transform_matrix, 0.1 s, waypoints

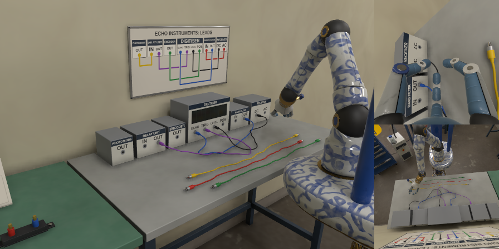R 543 -345 978, 53 -62 -57, -39 42 -82, 29, tips 0 -22 146, 20 12 146, -20 11 146. Base. Camera -330 1025 1435, 72 -61 -33, -64 -77 2
matrix: -0.752 -0.389 0.532 0.543 -0.659 0.421 -0.624 -0.345 0.019 -0.819 -0.573 0.978; gripper: 0.029; thumb: 0.000 -0.022 0.146; index: 0.020 0.012 0.146; middle: -0.020 0.011 0.146
base: 0.000 0.000 0.000

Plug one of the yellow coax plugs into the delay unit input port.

matrix: -0.887 -0.282 0.366 0.510 -0.461 0.507 -0.728 -0.329 0.019 -0.814 -0.580 0.974; thumb: 0.000 -0.023 0.146; index: 0.020 0.011 0.146; middle: -0.019 0.011 0.146
